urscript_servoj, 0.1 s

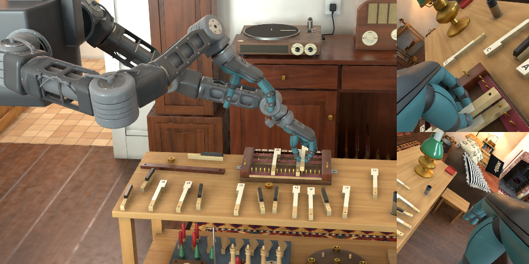R joints 82 31 -75 101 -129 87 -113, 587 -60 406, 0 0 -100, 100 0 0, 96, tips 15 -12 123, 21 106 124, 4 106 125, -13 107 122. L joints 43 17 -22 38 26 -40 -3, 720 350 64, 2 6 -100, -100 2 -2, 8, tips 15 -35 124, 24 -59 125, 7 -58 125, -10 -43 56. Torso joints 454. Base. Camera 768 -1673 1019, -18 90 -39, 98 18 -4
servoj([1.4295, 0.5330, -1.3157, 1.7693, -2.2552, 1.5244, -1.9780]) # right
rq_move(0) # right
set_thumb([0.015, -0.012, 0.123]) # right
set_index([0.021, 0.106, 0.124]) # right
set_middle([0.004, 0.106, 0.125]) # right
set_ring([-0.013, 0.107, 0.122]) # right
servoj([0.7534, 0.3032, -0.3753, 0.6572, 0.4536, -0.6923, -0.0488]) # left
rq_move(233) # left
set_thumb([0.015, -0.035, 0.124]) # left
set_index([0.024, -0.059, 0.125]) # left
set_middle([0.007, -0.058, 0.125]) # left
set_ring([-0.010, -0.043, 0.056]) # left
set_torso([0.454])
set_base([0.000, 0.000, 0.0000])

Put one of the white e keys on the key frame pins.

servoj([0.7641, 0.2923, -0.3769, 0.6194, 0.4559, -0.6681, -0.0596]) # left
rq_move(255) # left
set_thumb([0.015, -0.050, 0.119]) # left
set_index([0.023, -0.053, 0.123]) # left
set_middle([0.006, -0.048, 0.121]) # left
